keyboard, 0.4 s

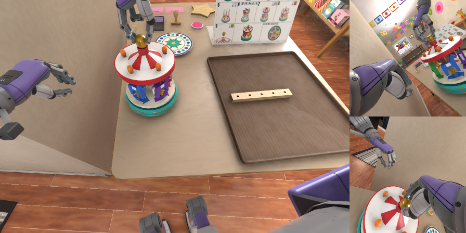R -93 221 382, 0 100 0, -97 0 24, 22, tips 15 28 124, 24 64 125, 6 64 125, -10 40 63. L -296 295 272, 10 87 49, -17 50 -85, 10, tips 15 -34 125, 21 -60 126, 4 -59 125, -12 -60 122. Base. Head -18 59. Camera 1203, 0 86 51, 100 0 0

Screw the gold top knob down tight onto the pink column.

R> d1 f1 e39 x16 index -1 -1 0 ring 0 0 -3
